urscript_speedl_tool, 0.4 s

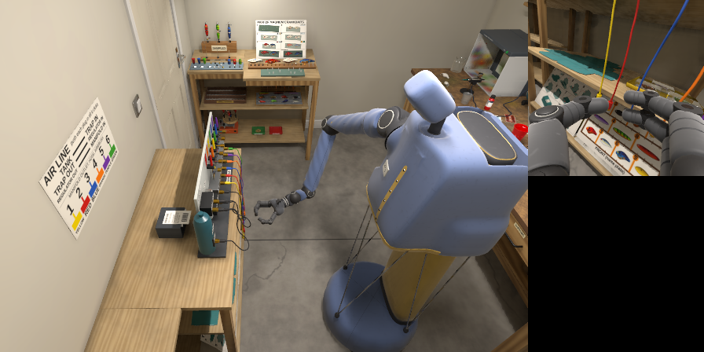R -44 1532 1271, -87 11 -48, -49 -20 84, 20, tips 0 -22 159, 15 20 160, -15 21 160. Base. Camera 2076, 0 69 73, 100 0 0

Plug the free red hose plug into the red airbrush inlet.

speedl(in_tool([-0.173, 0.057, 0.042, -0.84, 0.06, 0.43]), a=5)
rq_move(221)
set_thumb([0.000, 0.000, 0.000])
set_index([0.000, 0.000, 0.000])
set_middle([0.000, 0.000, 0.000])
set_base([0.000, 0.000, 0.000])
